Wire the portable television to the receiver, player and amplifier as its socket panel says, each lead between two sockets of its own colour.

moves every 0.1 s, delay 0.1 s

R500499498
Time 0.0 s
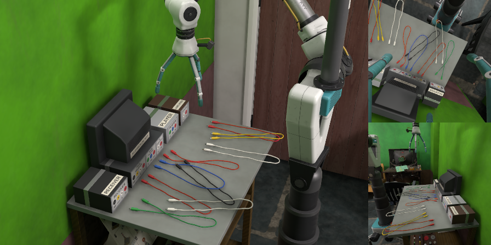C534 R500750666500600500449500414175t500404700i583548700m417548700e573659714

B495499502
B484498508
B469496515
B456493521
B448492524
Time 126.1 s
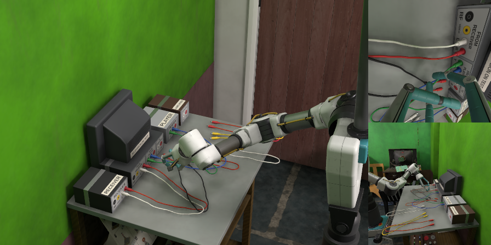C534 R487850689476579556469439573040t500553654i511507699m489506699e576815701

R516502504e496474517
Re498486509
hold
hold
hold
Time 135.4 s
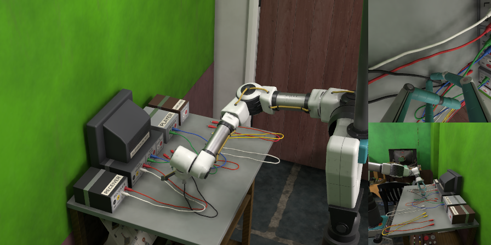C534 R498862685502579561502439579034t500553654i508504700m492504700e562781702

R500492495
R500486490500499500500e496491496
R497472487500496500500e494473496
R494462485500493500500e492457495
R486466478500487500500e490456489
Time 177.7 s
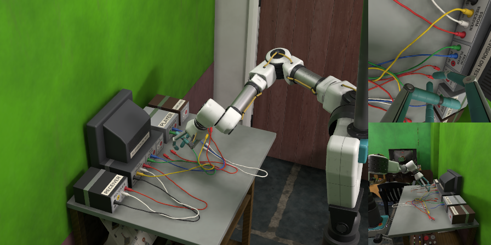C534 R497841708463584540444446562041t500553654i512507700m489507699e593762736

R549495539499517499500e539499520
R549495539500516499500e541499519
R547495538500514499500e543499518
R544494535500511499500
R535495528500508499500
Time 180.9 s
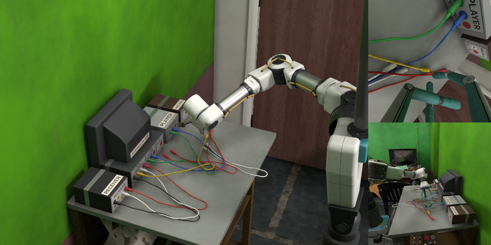C534 R521850750515579560518438577041t500553654i512507700m489507699e594770737

R501520498496498502500e505506503
R501525498495498502500
R501523498
R501517499
R501509499
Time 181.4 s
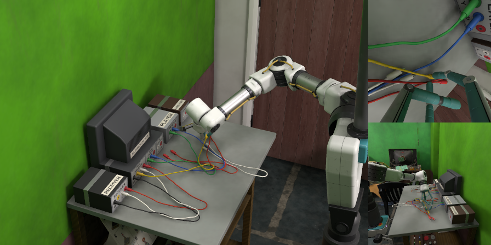C534 R521858749512582556518443580041t500553654i512507700m489507699e595773737

hold
hold
hold
Ri493496498m507496499
hold
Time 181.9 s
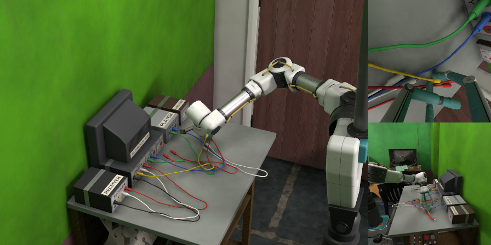C534 R521861749512582555518443580041t500553654i512507700m489507699e595774737

Ri493496499m507496499
Ri493497499m508496498
Ri492497498m509496497
Ri489498497m511497496
Ri488499496m512498496
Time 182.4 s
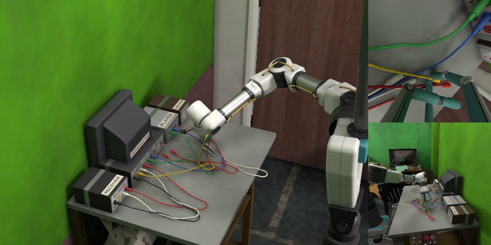C534 R521861749512582555518443580034t500553654i508503700m493503700e595774737

Ri487501496m513499496
Ri486501496m513500496
hold
hold
hold
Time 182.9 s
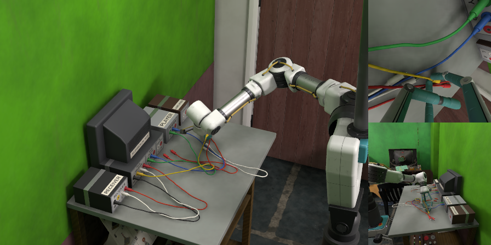C534 R521861749512582555518443580034t500553654i508504700m492503700e595774737

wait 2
R500497499
hold
R500495499
R501491498502499500500
R501484498504498499500
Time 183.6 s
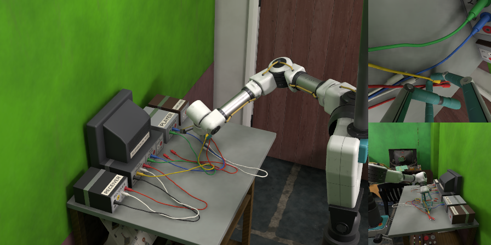C534 R521861749512582555518443580035t500553654i508505700m492504700e595774737

R501473496508496498500
R500465495511493498500e497486499
R495467492511489498500e497485499
R490474489508484499500e499488500
R486485487505481499500e501493501
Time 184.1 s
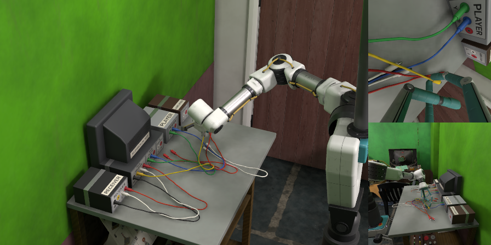C534 R520850749509576565511435575035t500553654i507505700m492504700e595769737

R483491486503479500500e503495502
R482495486502479500500e505496503
R482496486502478500500e505497503
R482497487502478501500e507497504
R482497487501478501500
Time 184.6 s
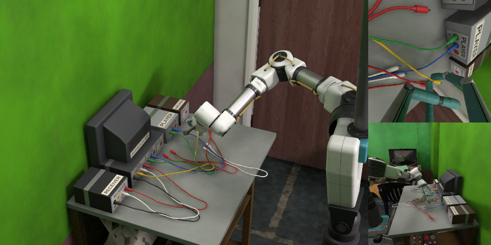C534 R511846744489572568488431571035t500553654i507505700m492504700e595766738

R483497486501478501500
R484497485501478500500
R485498482501478500500
R487498480500478500500
R489498478500478501500e512498506
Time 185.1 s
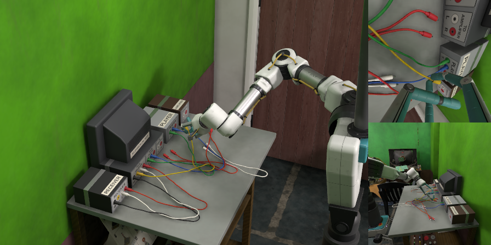C534 R502845738467571563467429562035t500553654i507505700m492504700e599766740

R489498477500478501500
R489499476500478500500
R489499477499478500500
R489499477499478500500
R489498478500478500500e511498505
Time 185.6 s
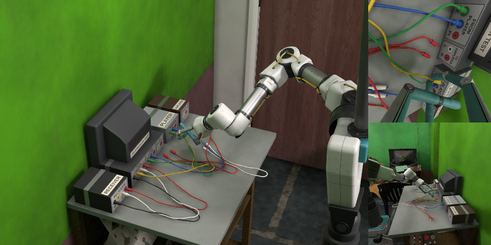C534 R496845728449571549449429549035t500553654i507505700m492504700e604765742

R489499477500479500500e509497504
R488498477500479500500e507497503
R488499476500478500500e507498503
R488498475500478500500e507498503
R488499474500478500500e505498502
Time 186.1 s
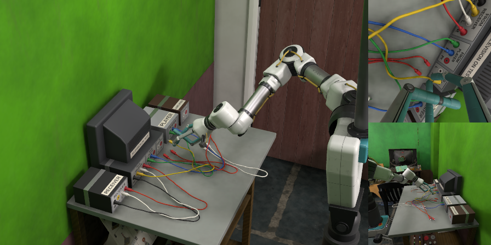C534 R490845717436571530436429530035t500553654i507505700m492504700e607764744

R488498473500478501500e503497501
R488498472500478501500
R488498472500478500500
R487499472500478500500
R486499471499478500500
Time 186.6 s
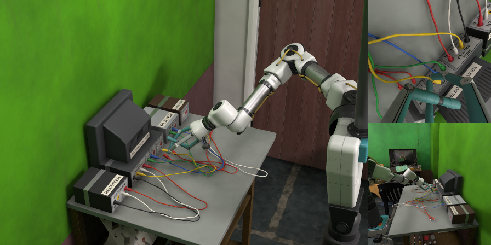C534 R484845705430571509430429508035t500553654i507505700m492504700e607762744

R484499468499479500500
R483498462500480500500
R481499457500483500500e473490486
R481499454500486500500e469491483
R480498453500488500500e468492481
